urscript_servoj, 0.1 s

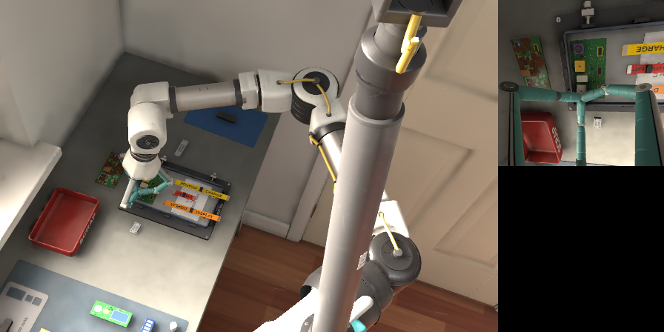R joints 106 26 -101 86 -85 75 59, 614 0 782, 7 10 -99, -100 2 -7, 0, tips 0 -6 165, 6 3 165, -6 4 165. Torso joints 207. Camera -29 344 2037, 37 -42 -83, -62 -77 11
servoj([1.8576, 0.4588, -1.7653, 1.4941, -1.4850, 1.3073, 1.0377])
rq_move(254)
set_thumb([0.000, -0.006, 0.165])
set_index([0.006, 0.003, 0.165])
set_middle([-0.006, 0.004, 0.165])
set_torso([0.207])

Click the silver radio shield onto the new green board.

servoj([1.8620, 0.4390, -1.7726, 1.4679, -1.4737, 1.3382, 1.0290])
rq_move(249)
set_thumb([0.000, -0.008, 0.168])
set_index([0.007, 0.004, 0.167])
set_middle([-0.007, 0.004, 0.167])
